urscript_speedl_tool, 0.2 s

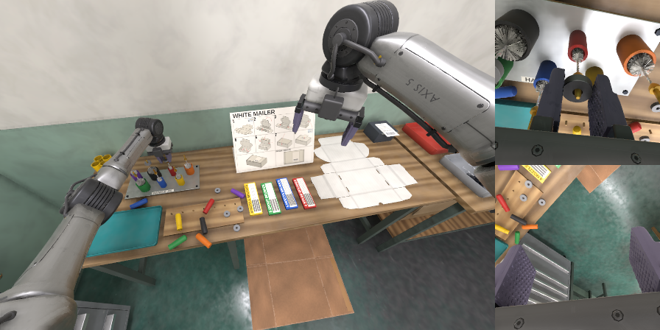R 161 250 313, 0 100 0, 91 0 -42, 94. L -376 607 557, 0 100 0, 99 0 17, 27. Camera 741, 0 76 65, 100 0 0

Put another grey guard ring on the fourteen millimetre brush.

speedl(in_tool([0.000, 0.000, 0.000, 0.00, 0.00, 0.00]), a=5) # right
rq_move(0) # right
speedl(in_tool([-0.003, -0.002, 0.032, 0.00, 0.00, 0.00]), a=5) # left
rq_move(210) # left
